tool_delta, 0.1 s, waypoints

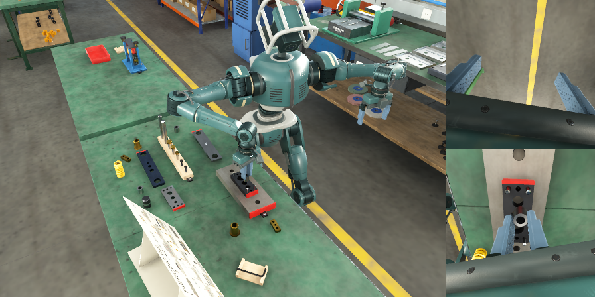R 58 948 1068, -1 100 0, -74 -1 -67, 20. L 608 837 1275, 0 100 -1, 96 0 29, 110. Base. Camera 1067, -2 61 80, 100 4 0

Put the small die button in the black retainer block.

R506497514501501500480 L500499499 B500500500
